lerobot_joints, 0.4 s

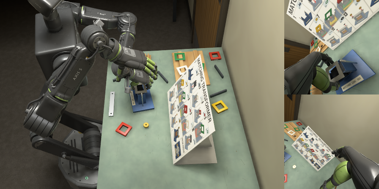R joints 36 115 14 108 117 -93 22, 287 -401 499, 0 0 -100, 100 0 0, 96, tips 15 -12 123, 21 106 124, 4 106 125, -13 107 122, -28 104 102. L joints 77 -10 -98 99 50 -110 99, 341 -101 90, -9 29 -95, -99 2 10, 57, tips 15 -11 124, 23 -83 126, 7 -83 125, -10 -42 60, -21 -41 54. Torso joints 447. Base. Camera 200 -1097 1234, 9 64 -77, 97 -22 -6
{"right_j1.pos": 35.7, "right_j2.pos": 114.8, "right_j3.pos": 13.9, "right_j4.pos": 107.9, "right_j5.pos": 117.4, "right_j6.pos": -93.3, "right_j7.pos": 22.0, "right_grip.pos": 100, "right_thumb_x.pos": 15.0, "right_thumb_y.pos": -12.0, "right_thumb_z.pos": 123.1, "right_index_x.pos": 21.1, "right_index_y.pos": 105.6, "right_index_z.pos": 124.2, "right_middle_x.pos": 4.0, "right_middle_y.pos": 106.3, "right_middle_z.pos": 125.3, "right_ring_x.pos": -12.5, "right_ring_y.pos": 106.7, "right_ring_z.pos": 121.6, "right_little_x.pos": -28.1, "right_little_y.pos": 104.4, "right_little_z.pos": 102.2, "left_j1.pos": 76.6, "left_j2.pos": -10.3, "left_j3.pos": -97.6, "left_j4.pos": 99.2, "left_j5.pos": 49.8, "left_j6.pos": -110.2, "left_j7.pos": 98.8, "left_grip.pos": 59, "left_thumb_x.pos": 14.9, "left_thumb_y.pos": -10.9, "left_thumb_z.pos": 124.1, "left_index_x.pos": 23.3, "left_index_y.pos": -82.6, "left_index_z.pos": 125.5, "left_middle_x.pos": 6.7, "left_middle_y.pos": -82.7, "left_middle_z.pos": 124.9, "left_ring_x.pos": -9.6, "left_ring_y.pos": -41.7, "left_ring_z.pos": 59.7, "left_little_x.pos": -21.2, "left_little_y.pos": -40.7, "left_little_z.pos": 54.4, "t1.pos": 446.9, "forward.pos": 0.0, "left.pos": 0.0, "turn_left.pos": 0.0}

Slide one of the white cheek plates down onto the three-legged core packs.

{"right_j1.pos": 35.7, "right_j2.pos": 114.8, "right_j3.pos": 13.9, "right_j4.pos": 107.9, "right_j5.pos": 117.4, "right_j6.pos": -93.4, "right_j7.pos": 22.0, "right_grip.pos": 100, "right_thumb_x.pos": 14.9, "right_thumb_y.pos": -12.0, "right_thumb_z.pos": 123.1, "right_index_x.pos": 21.1, "right_index_y.pos": 105.6, "right_index_z.pos": 124.3, "right_middle_x.pos": 3.9, "right_middle_y.pos": 106.3, "right_middle_z.pos": 125.3, "right_ring_x.pos": -12.6, "right_ring_y.pos": 106.7, "right_ring_z.pos": 121.6, "right_little_x.pos": -28.2, "right_little_y.pos": 104.3, "right_little_z.pos": 102.2, "left_j1.pos": 76.2, "left_j2.pos": -10.5, "left_j3.pos": -99.1, "left_j4.pos": 101.3, "left_j5.pos": 47.6, "left_j6.pos": -111.0, "left_j7.pos": 101.4, "left_grip.pos": 44, "left_thumb_x.pos": 14.9, "left_thumb_y.pos": -15.4, "left_thumb_z.pos": 124.4, "left_index_x.pos": 23.8, "left_index_y.pos": -80.5, "left_index_z.pos": 125.4, "left_middle_x.pos": 6.7, "left_middle_y.pos": -80.7, "left_middle_z.pos": 124.9, "left_ring_x.pos": -9.8, "left_ring_y.pos": -41.0, "left_ring_z.pos": 60.3, "left_little_x.pos": -20.8, "left_little_y.pos": -40.7, "left_little_z.pos": 54.4, "t1.pos": 446.9, "forward.pos": 0.0, "left.pos": 0.0, "turn_left.pos": 0.0}
